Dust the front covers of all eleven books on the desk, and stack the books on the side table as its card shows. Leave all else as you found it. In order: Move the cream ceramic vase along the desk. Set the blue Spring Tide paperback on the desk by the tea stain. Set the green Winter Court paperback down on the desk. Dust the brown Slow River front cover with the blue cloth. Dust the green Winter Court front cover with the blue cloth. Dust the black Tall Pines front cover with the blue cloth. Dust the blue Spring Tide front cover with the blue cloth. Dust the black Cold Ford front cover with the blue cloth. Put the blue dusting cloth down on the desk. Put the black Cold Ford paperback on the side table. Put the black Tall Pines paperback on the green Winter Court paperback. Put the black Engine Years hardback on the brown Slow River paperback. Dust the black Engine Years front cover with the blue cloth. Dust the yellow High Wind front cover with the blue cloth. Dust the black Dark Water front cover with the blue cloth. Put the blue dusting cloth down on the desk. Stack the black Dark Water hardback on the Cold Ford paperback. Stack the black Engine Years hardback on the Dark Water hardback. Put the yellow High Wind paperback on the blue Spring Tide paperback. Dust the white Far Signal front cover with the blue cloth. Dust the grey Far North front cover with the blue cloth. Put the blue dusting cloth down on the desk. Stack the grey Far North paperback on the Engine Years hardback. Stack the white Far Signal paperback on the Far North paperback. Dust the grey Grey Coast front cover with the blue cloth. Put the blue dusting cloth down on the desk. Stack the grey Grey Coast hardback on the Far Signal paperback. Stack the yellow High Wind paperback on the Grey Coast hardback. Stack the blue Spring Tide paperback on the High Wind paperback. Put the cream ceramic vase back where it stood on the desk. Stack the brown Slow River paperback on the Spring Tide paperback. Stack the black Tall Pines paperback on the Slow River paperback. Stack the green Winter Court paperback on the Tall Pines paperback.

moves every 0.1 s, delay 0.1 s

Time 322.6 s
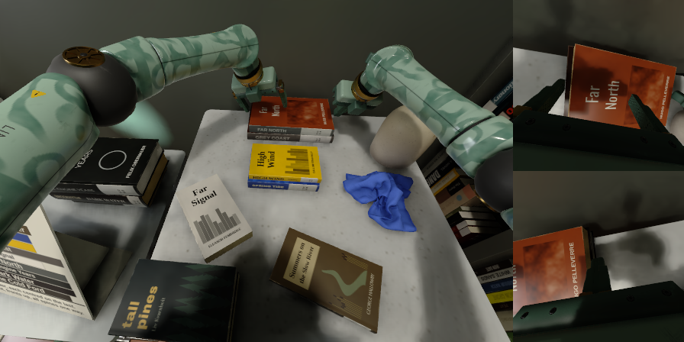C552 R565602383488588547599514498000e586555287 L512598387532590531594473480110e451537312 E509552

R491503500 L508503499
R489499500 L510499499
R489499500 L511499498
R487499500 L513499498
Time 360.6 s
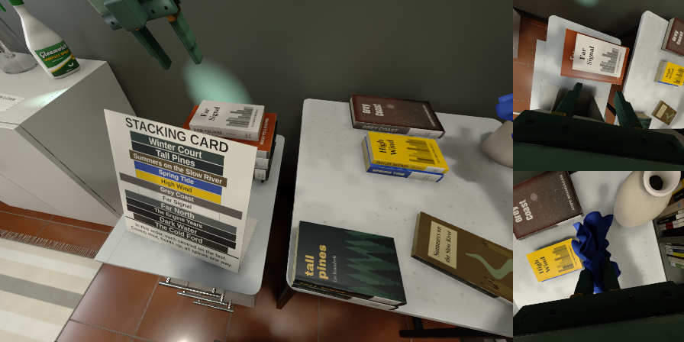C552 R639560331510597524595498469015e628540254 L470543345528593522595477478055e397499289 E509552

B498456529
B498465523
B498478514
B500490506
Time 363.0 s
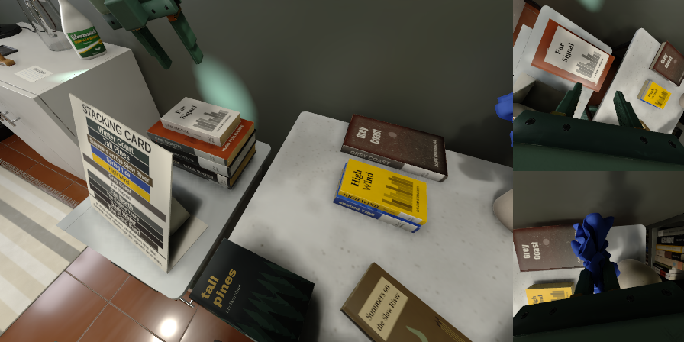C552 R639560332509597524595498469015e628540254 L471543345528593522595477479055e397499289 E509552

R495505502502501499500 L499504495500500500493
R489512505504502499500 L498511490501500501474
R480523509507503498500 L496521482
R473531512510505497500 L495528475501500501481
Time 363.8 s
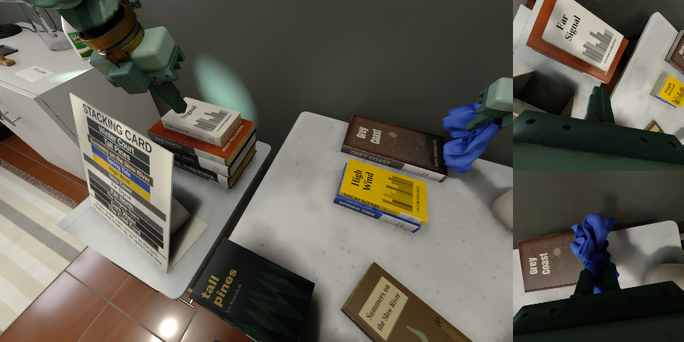C552 R624579339520589541591499458015e628551250 L468560331525594525596480479000e389505285 E509552

R490536504504502499500 L498510490
R497535501
R500527500
R500519499
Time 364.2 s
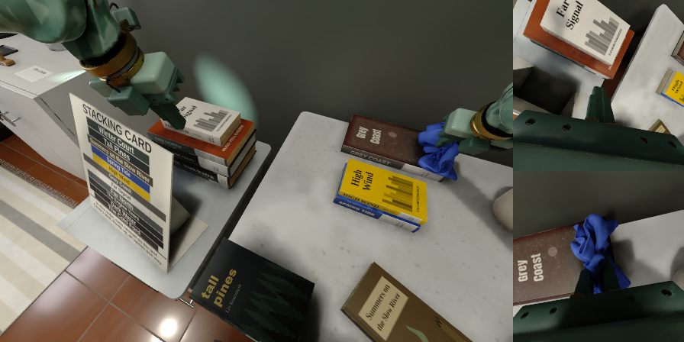C552 R620594341522587544590500456015e627559249 L467564328524594526596481479000e387507284 E509552

R500509499
hold
hold
hold
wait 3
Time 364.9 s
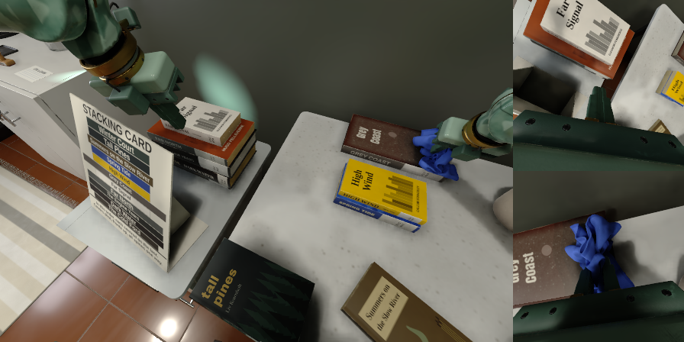C552 R620598341522587544590500456015e627561248 L467563328524594526596481479000e387507284 E509552

R500502499
R500504499
R500505500
R499505500
R499506499
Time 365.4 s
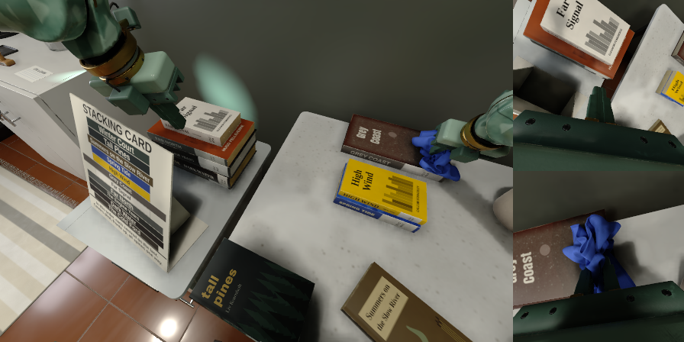C552 R621599341522587544590500455015e626562248 L467563328524594526596481479000e387507284 E509552

R500507499
R500499500
hold
R500500500
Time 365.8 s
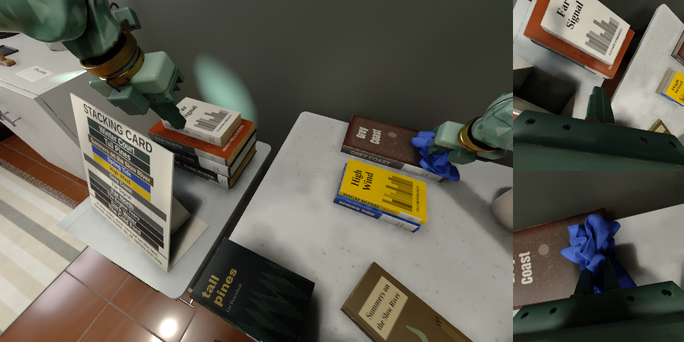C552 R620600341522587545590500455015e627562248 L467564328524594526596481479000e387507284 E509552

hold
hold
hold
hold
R487501506
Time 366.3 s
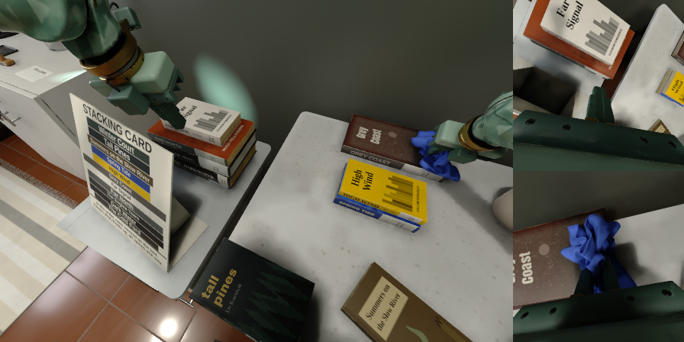C552 R620600341522587544590500455015e626562248 L467563328524594526596481479000e387507284 E509552

R466502517
R451502525
R445501526
R445501526
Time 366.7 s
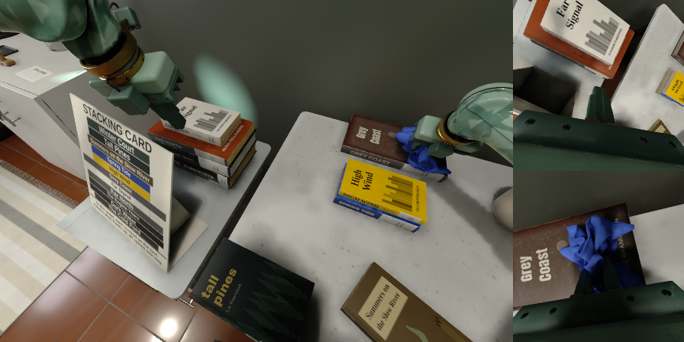C552 R609601347522587544589500455015e621564256 L467563328524594526596481479000e387507284 E509552

R445501526
R445501526
R445501526
R465501533
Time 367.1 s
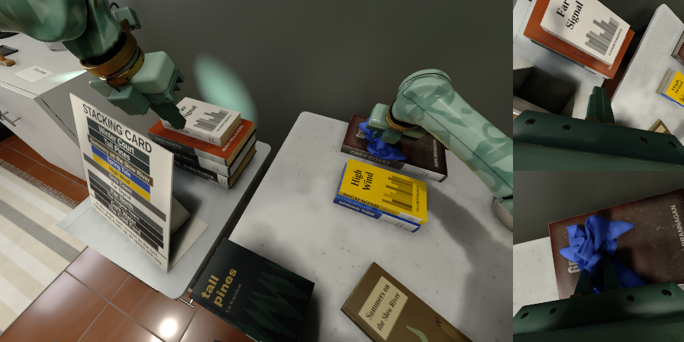C552 R587601359523587544589499455015e606566271 L467563328524594526596481479000e387507284 E509552

R496500543501500500500
R525501531
R543501502
R553501480
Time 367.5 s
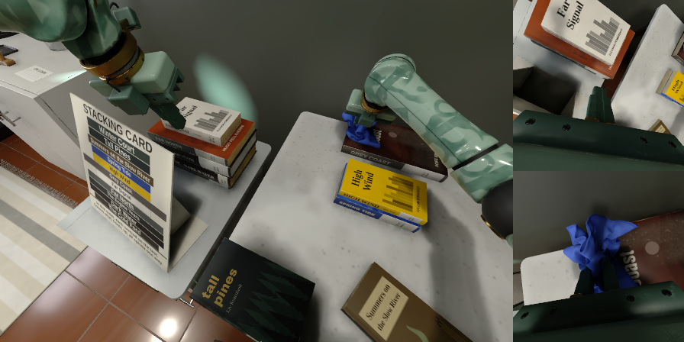C552 R583601372522587544589500455015e594563281 L467564328524594526596481479000e387507284 E509552

R556502474
R555502474
R555502474
R555503473
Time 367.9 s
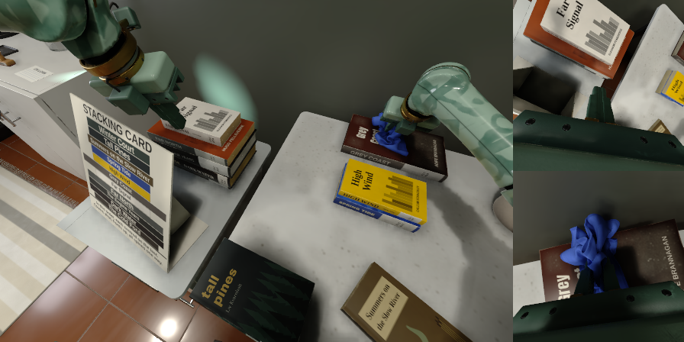C552 R604601364522586545590500456015e609565270 L467563328524594526596481479000e387507284 E509552

R555503473
R538503467499500500500
R512503457
R493503449
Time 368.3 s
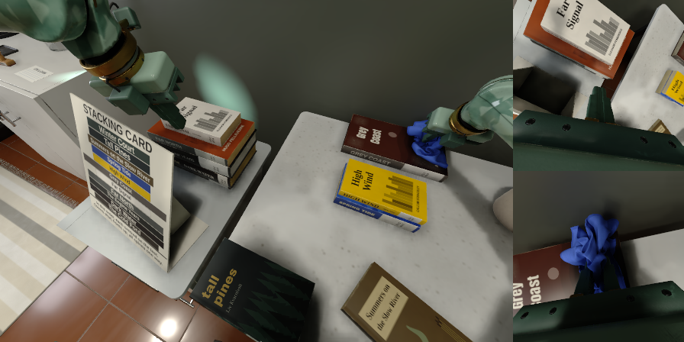C552 R624601352522586545590501456015e621564256 L467563328524594526596481479000e387507284 E509552

R486503446
R488503459498500501500
R494503480
hold
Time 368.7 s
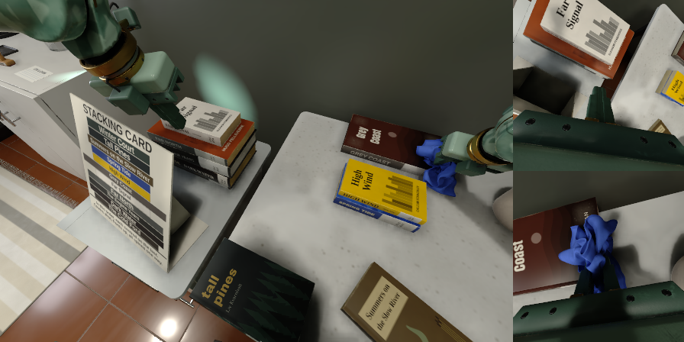C552 R620600333523586546590500455015e630562240 L467563328524594526596481479000e387507284 E509552

hold
R499503499
R489503504
R469502514
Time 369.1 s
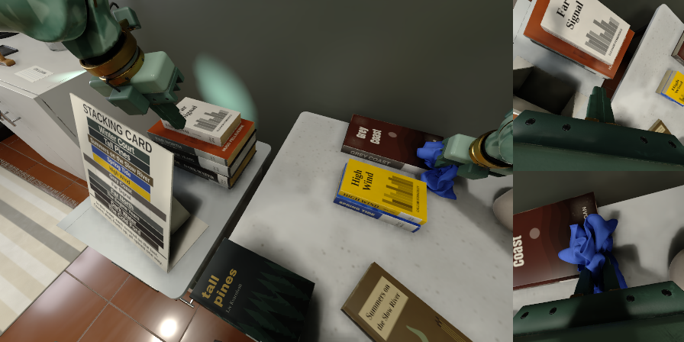C552 R620600332522586545589500455015e630561239 L467563328524594526596481479000e387507284 E509552

R454502521
R449502524
R449501524
R449501524
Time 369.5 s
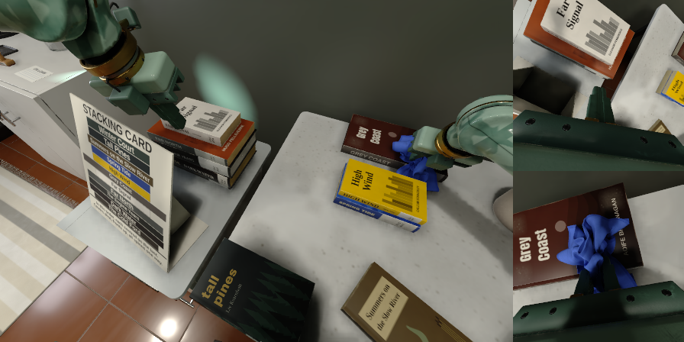C552 R604601339523587544589500455015e623566251 L467563328524594526596481479000e387507284 E509552

R449502524
R449501524
R449501523
R449502523
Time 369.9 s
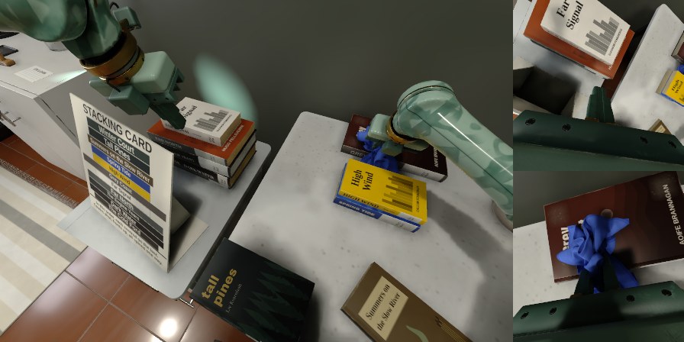C552 R584601349523587544589499455015e610569266 L467563328524594526596481479000e387507284 E509552

R465501528
R492501537
R514501544
R522501547502500500500
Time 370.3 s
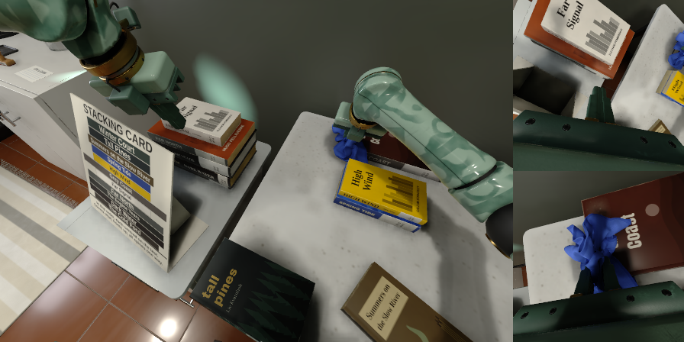C552 R571601362522587543589499455015e596568278 L467563328524594526596481479000e387507284 E509552

R523500547
R523500547
R531501532
R540501504501500499500
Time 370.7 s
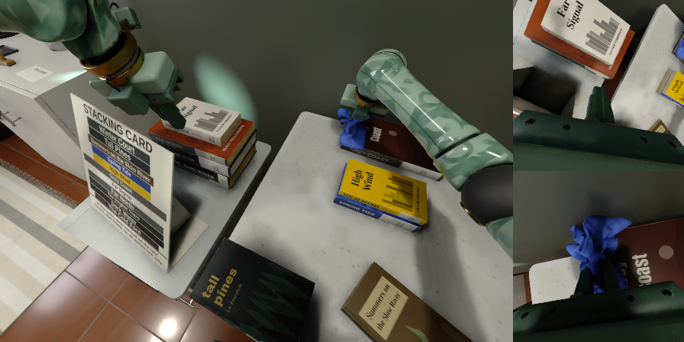C552 R580601381521587544589500455015e584559287 L467563328524594526596481479000e387507284 E509552

R549501483
R552502475
R551502475
R550502475
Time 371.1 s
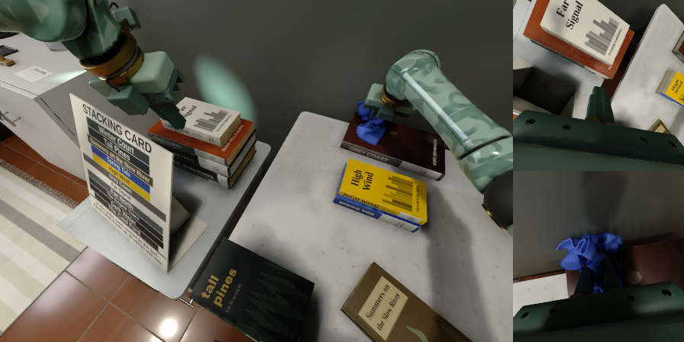C552 R598601378522587545590500456015e594560282 L467563328524594526596481479000e387507284 E509552

R551503475
R551503475
R551503475
R551503475
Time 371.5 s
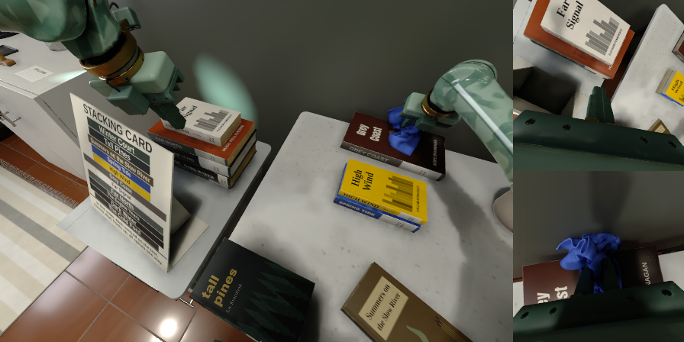C552 R618601367522586545590501456015e608563271 L467563328524594526596481479000e387507284 E509552

R535503469
R506504457
R483504448
R475503444498500501500
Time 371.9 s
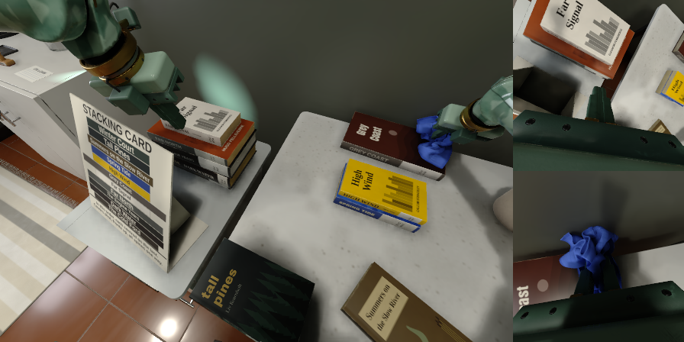C552 R630601354523586546589500455015e620564258 L467564328524594526596481479000e387507284 E509552

R479503456
R489504477
hold
hold
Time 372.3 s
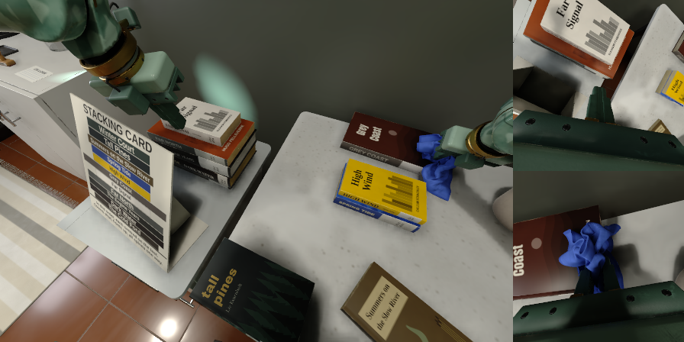C552 R623601338523586546589500455015e627564244 L467563328524594526596481479000e387507284 E509552

hold
hold
R500493499
R499484498
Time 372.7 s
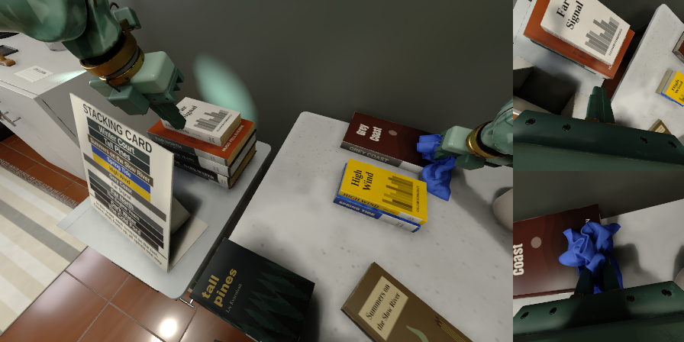C552 R623600338522586545589500455015e627564244 L467563328524594526596481479000e387507284 E509552

R498470498499500500500
R494461496498499500500
R480464490495497502500
R465475482491495503500
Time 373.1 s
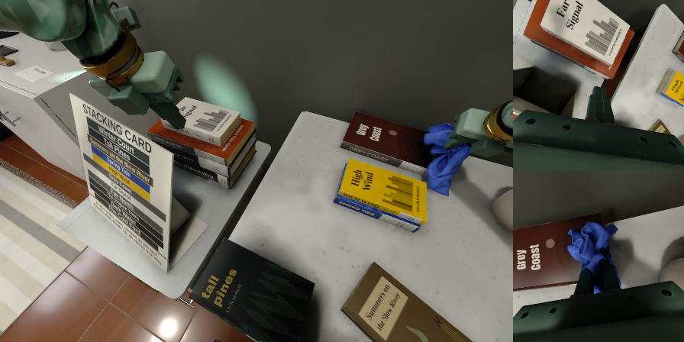C552 R620588336521588543590500456015e628560246 L467563328524594526596481479000e387507284 E509552

R454487477488494503500
R449495474487493504500
R447499473486492504500
R446500472486492505500
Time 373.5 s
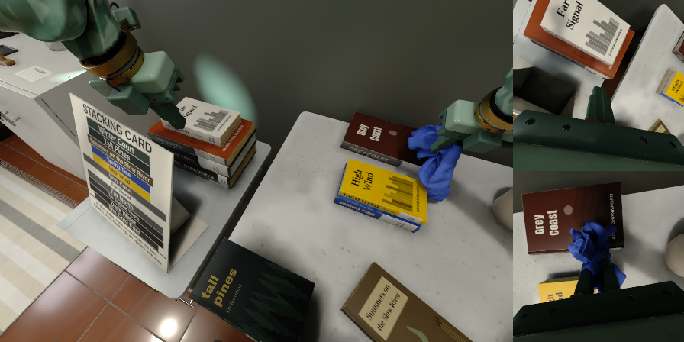C552 R601583327513594531594498465015e627555250 L467563328524594526596481479000e387507284 E509552

R446500471485492505500
R446500471485492504500
R447499472486492504500
R450498474487492504500
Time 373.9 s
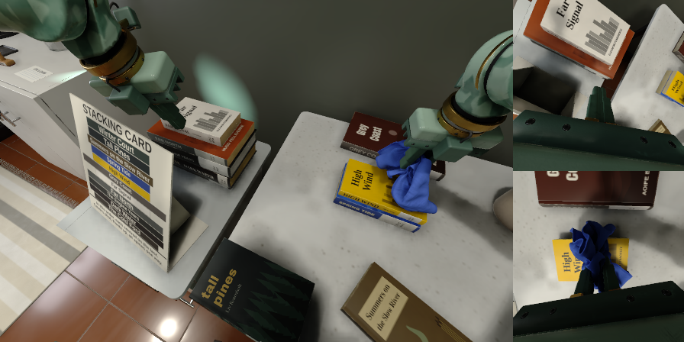C552 R579583317505599513597498476015e624550258 L467563328524594526596481479000e387507284 E509552

R462498479490494503500
R475499486493496503500
R487500493496497502500
R495500497
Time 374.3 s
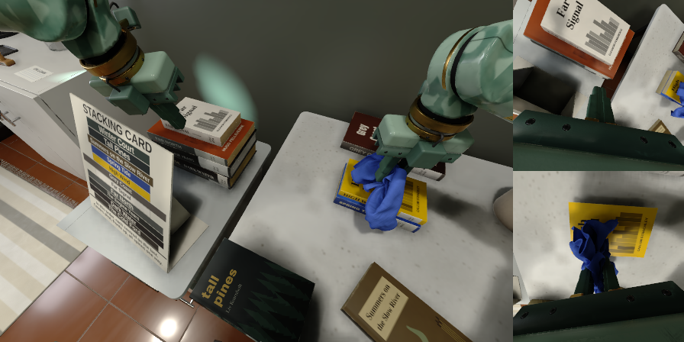C552 R564582310500600500599500483015e619545266 L467563328524594526596481479000e387507284 E509552

hold
hold
hold
B499495491
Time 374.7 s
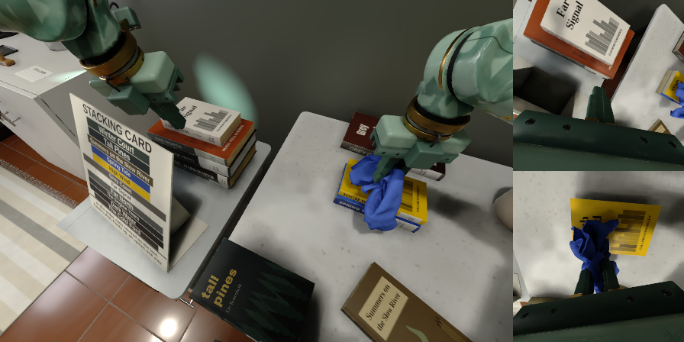C552 R564582309500600500599500484015e619545266 L467563328524594526596481479000e387507284 E509552

B498486476
B496476459
B494468445
B492463437
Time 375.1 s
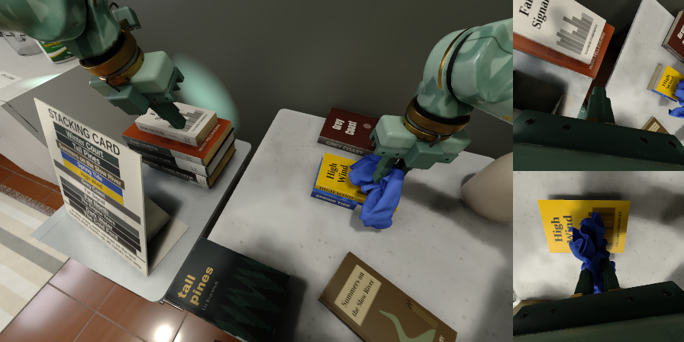C552 R564582309500600500599500484015e616545269 L467564328525594525596481479000e384507282 E509552

B492462436
B493465441
B495472452
B496482468
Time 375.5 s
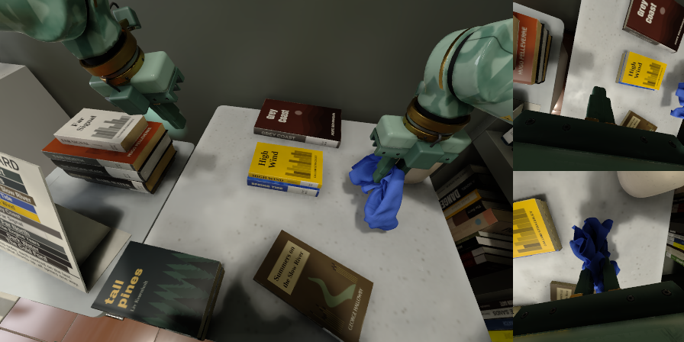C552 R564582309500600500599500484015e615545269 L467563328524594526596481479000e383507283 E509552

B498492486
hold
hold
hold
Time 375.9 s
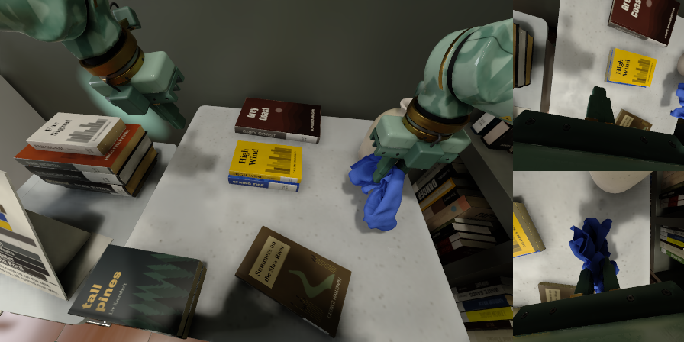C552 R564582309500600500599500485015e619545266 L467564328524594526596481479000e388507284 E509552

R501499499500501500500
hold
hold
hold
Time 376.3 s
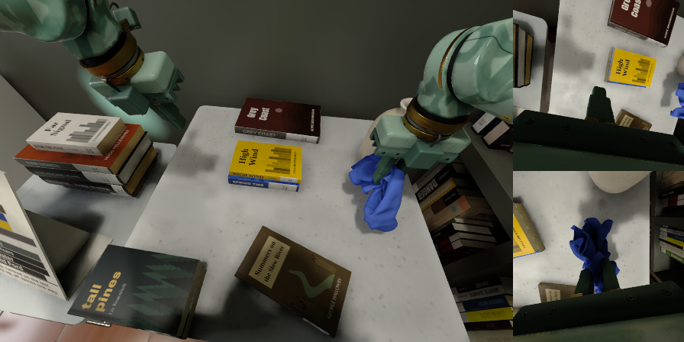C552 R564582309500600500599500484015e619545266 L467563328524594526596481479000e387507284 E509552

hold
R500505499
R501512499
R501523500 L501500499
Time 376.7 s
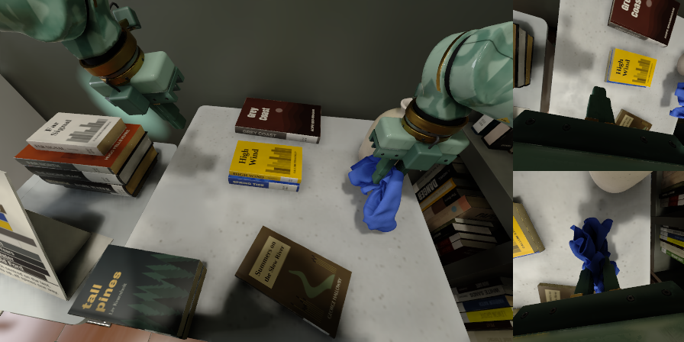C552 R564584309500600500599500484015e619546266 L467563328524594526596481479000e387507284 E509552

R500532500
R499537500
R499536499e497530492
R500529499
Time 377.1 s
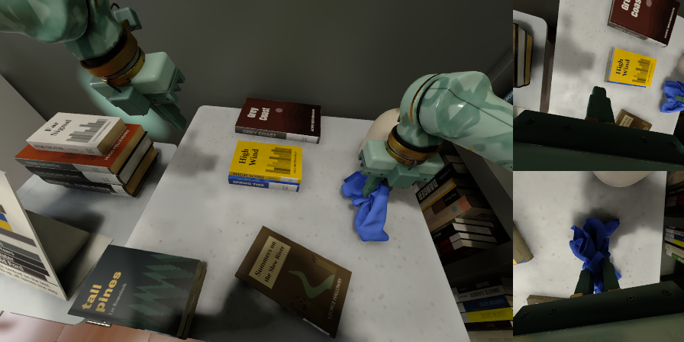C552 R564597309500600499599500484015e618554264 L467564328524594526596481479000e387507284 E509552

R500521500501500500500
R500510500
R500503499
hold
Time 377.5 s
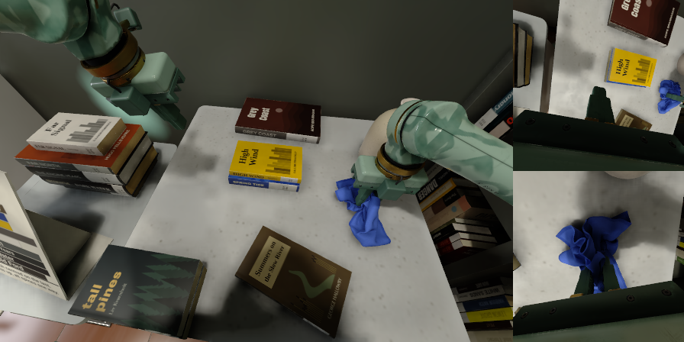C552 R564605309500600500599500484015e617562262 L467564328524594526596481479000e387507284 E509552

hold
R504499506
R508499512
R510499515
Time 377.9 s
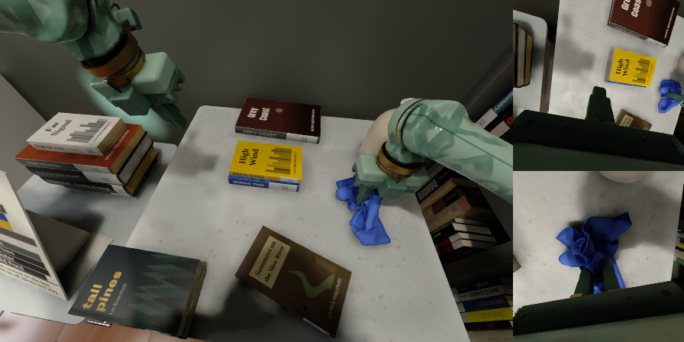C552 R565605311500600500599500484015e617562262 L467564328524594526596481479000e387507284 E509552

R510500514500500500536
R506500508
R502499502
hold
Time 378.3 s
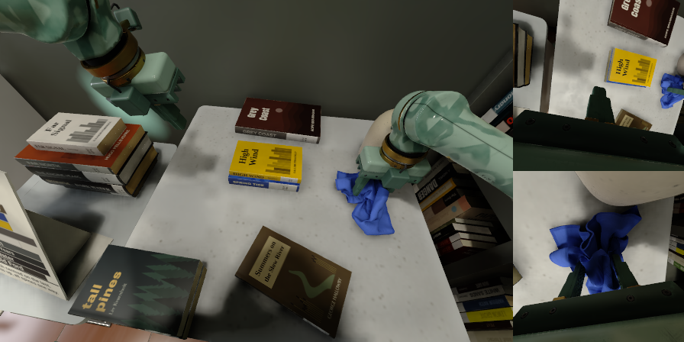C552 R569605315500600499599500485051e616562263 L467564328524594526596481479000e387507284 E509552

hold
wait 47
R500494500
R500487500
R500477500
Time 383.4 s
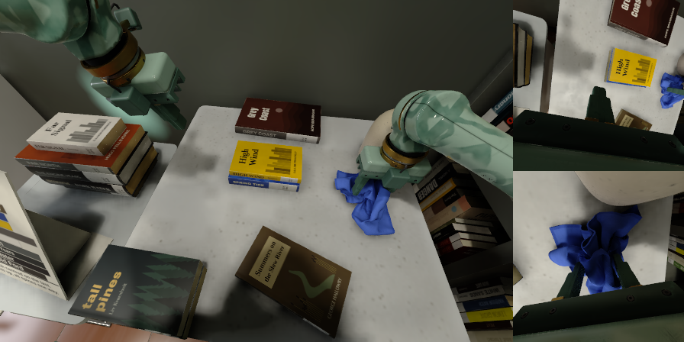C552 R569604315500600500599500484051e617561263 L467564328524594526596481479000e387507284 E509552

R500470499
R501465499
R501466499e502479505
R500474499
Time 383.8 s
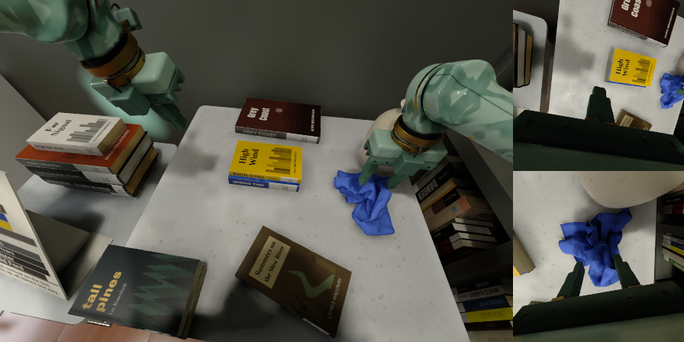C552 R569593316500600500599500484051e618553265 L467564328524594526596481479000e387507284 E509552

R500483500
R500491500
hold
hold
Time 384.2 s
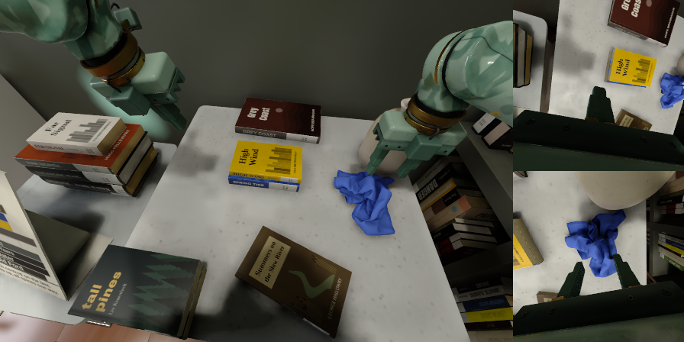C552 R569585316500600500599500484051e618548266 L467564328524594526596481479000e387507284 E509552

B500501499
B500509493
B499522484
B499533477
B499535475
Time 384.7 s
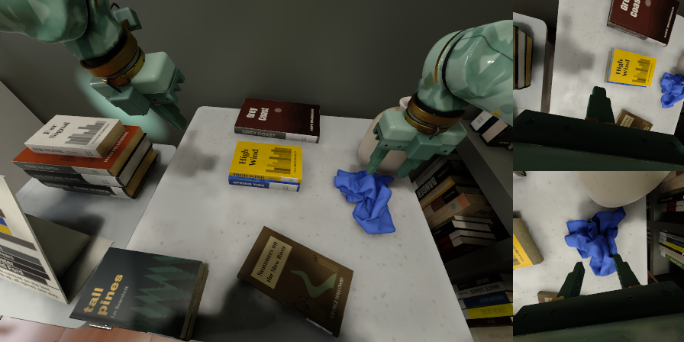C552 R568585316500600500599500485051e616548266 L467564328524594526596481479000e386507285 E509552

B500526481
B500512491
hold
hold
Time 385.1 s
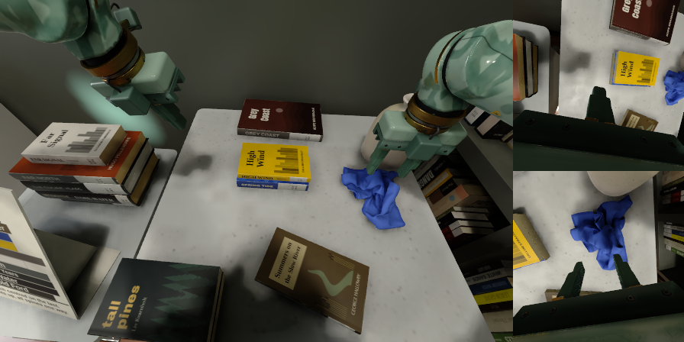C552 R569585316500600500599500484051e619548266 L467564328525594526596481479000e388507284 E509552

hold
hold
hold
R500499500500500500497 L501498500500500500510
